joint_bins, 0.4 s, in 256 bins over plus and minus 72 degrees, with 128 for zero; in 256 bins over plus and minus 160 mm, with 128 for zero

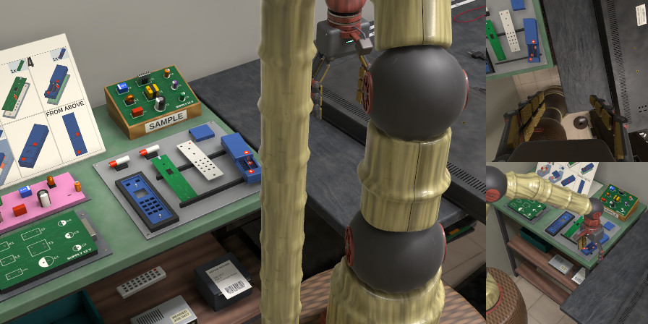R joints 19 6 20 102 0 51 -22, 512 -170 243, -1 0 -100, 5 -100 0, 98. Torso joints 302. Base. Camera -466 390 965, 74 -27 -62, -35 -94 -2

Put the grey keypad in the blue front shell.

112 140 130 119 128 123 139 112 128 128 128 128
